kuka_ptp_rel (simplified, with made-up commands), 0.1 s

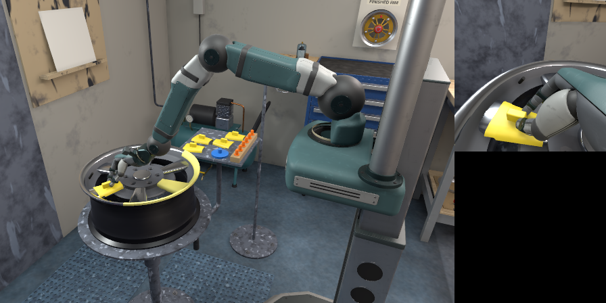R joints -7 69 84 -25 52, 749 124 57, 33 52 -79, 85 -53 1, 2, tips 15 33 124, 16 55 125, 7 45 63. Torso joints 725. Base. Camera 1 873 698, 34 -82 -46, -92 -40 2

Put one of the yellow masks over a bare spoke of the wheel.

GRIP(0.4)
SET_thumb({thumb_x -1.0, thumb_y -7.0, thumb_z 1.0})
SET_index({index_x -1.0, index_y 6.0, index_z 2.0})
